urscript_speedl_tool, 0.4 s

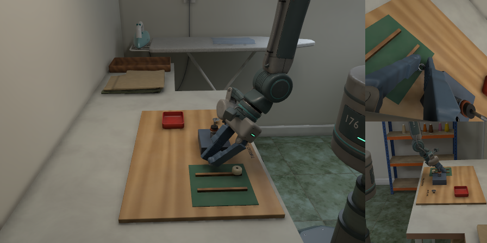R 67 430 646, -62 77 -15, -40 -15 90, 14. Camera 472, 0 45 89, 100 1 0

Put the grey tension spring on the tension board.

speedl(in_tool([-0.006, 0.003, 0.010, 0.00, 0.00, 0.00]), a=5)
rq_move(225)
